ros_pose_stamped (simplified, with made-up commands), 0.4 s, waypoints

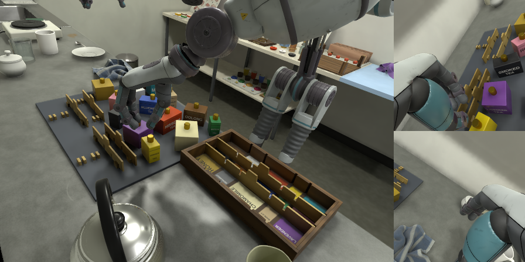R 591 -573 1163, 0 0 -100, 100 0 0, 119, tips 21 -14 152, 30 130 154, 6 130 155. L 785 44 1022, 7 -5 -100, -72 69 -9, 14, tips 21 -41 153, 34 -75 155, 9 -75 155. Base. Camera 1030 478 1339, -57 -59 -56, -76 64 10
right_pose: {position: {x: 0.5908, y: -0.5732, z: 1.1626}, orientation: {x: 0.707, y: 0.707, z: 0.000, w: 0.000}}
right_gripper: {position: 0.1190}
right_thumb: {thumb_x: 0.0213, thumb_y: -0.0136, thumb_z: 0.1519}
right_index: {index_x: 0.0299, index_y: 0.1296, index_z: 0.1536}
right_middle: {middle_x: 0.0058, middle_y: 0.1303, middle_z: 0.1545}
left_pose: {position: {x: 0.7847, y: 0.0445, z: 1.0218}, orientation: {x: -0.390, y: 0.920, z: -0.037, w: 0.022}}
left_gripper: {position: 0.0142}
left_thumb: {thumb_x: 0.0214, thumb_y: -0.0406, thumb_z: 0.1531}
left_index: {index_x: 0.0338, index_y: -0.0750, index_z: 0.1548}
left_middle: {middle_x: 0.0092, middle_y: -0.0753, middle_z: 0.1550}
base: {forward: 0.0000, left: 0.0000, turn_left: 0.000}

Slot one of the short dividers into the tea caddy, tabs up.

right_pose: {position: {x: 0.5909, y: -0.5719, z: 1.1627}, orientation: {x: 0.707, y: 0.707, z: 0.000, w: 0.000}}
right_thumb: {thumb_x: 0.0212, thumb_y: -0.0135, thumb_z: 0.1519}
left_pose: {position: {x: 0.8246, y: -0.0020, z: 1.0181}, orientation: {x: -0.585, y: 0.810, z: -0.031, w: 0.032}}
left_gripper: {position: 0.0139}
left_thumb: {thumb_x: 0.0215, thumb_y: -0.0398, thumb_z: 0.1532}
left_index: {index_x: 0.0338, index_y: -0.0745, index_z: 0.1548}
left_middle: {middle_x: 0.0092, middle_y: -0.0754, middle_z: 0.1550}
base: {forward: 0.0000, left: -0.0001, turn_left: 0.000}
